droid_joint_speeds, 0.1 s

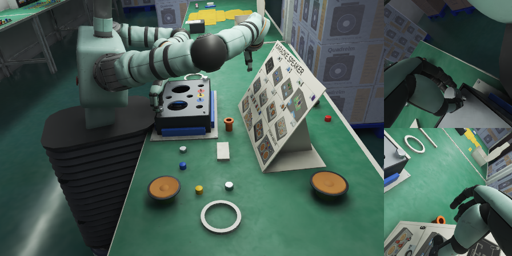R joints 106 70 -85 93 140 -62 -15, 567 -154 180, 0 1 -100, 35 94 1, 35, tips 12 7 93, 13 72 94, 5 37 62. L joints 96 9 -68 112 105 -72 15, 207 -181 113, 1 -3 -100, 58 82 -2, 17, tips 13 -24 104, 19 -52 105, 3 -54 105. Torso joints 169. Base. Camera 94 -1105 612, 20 82 -54, 95 -29 -9

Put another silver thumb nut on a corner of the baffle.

[0.00, 0.00, 0.00, 0.00, 0.00, 0.00, 0.00, 0.57, 0.000, 0.000, 0.000, 0.000, 0.000, 0.000, 0.000, 0.000, 0.000, 0.00, 0.00, 0.00, 0.00, 0.00, 0.00, 0.00, 0.98, 0.000, 0.000, 0.000, 0.000, 0.000, 0.000, 0.000, 0.000, 0.000, 0.000, 0.000, 0.000, 0.00]
